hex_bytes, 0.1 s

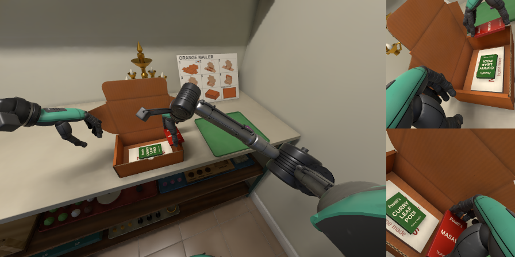R -66 355 370, 0 100 -1, -44 1 90, 86, tips 15 -3 125, 21 99 126, 4 97 126, -13 97 122, -27 93 108. L -315 326 307, 14 99 4, -54 11 -83, 31, tips 15 -24 124, 21 -70 125, 4 -70 125, -12 -71 122, -28 -73 109. Base. Head -19 33. Camera 1287, 3 66 75, 100 -5 0

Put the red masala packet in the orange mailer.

9338378087FC7FD863427800800800800800800800800800800800800800800800800800800800800800AD4800800800800800800800800800800800800800800800800800800800800
